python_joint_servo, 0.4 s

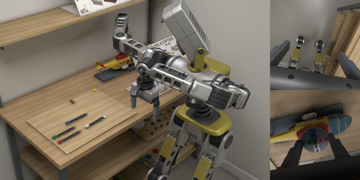R joints 114 88 61 52 92 94 -46, -166 -721 156, 0 0 -100, -100 8 0, 59. L joints 119 13 -90 85 117 -98 74, 403 2 322, 0 0 -100, 0 -100 0, 110. Torso joints 384. Base. Camera 1305 817 1200, -61 -59 -54, -70 71 2
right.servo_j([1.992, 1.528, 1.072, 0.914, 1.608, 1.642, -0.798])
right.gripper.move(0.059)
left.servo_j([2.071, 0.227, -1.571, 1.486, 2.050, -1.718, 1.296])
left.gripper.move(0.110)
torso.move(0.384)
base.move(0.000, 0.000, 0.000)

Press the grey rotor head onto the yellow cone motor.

right.servo_j([2.008, 1.534, 1.094, 0.907, 1.587, 1.611, -0.797])
right.gripper.move(0.049)
left.servo_j([2.071, 0.225, -1.571, 1.486, 2.050, -1.719, 1.297])
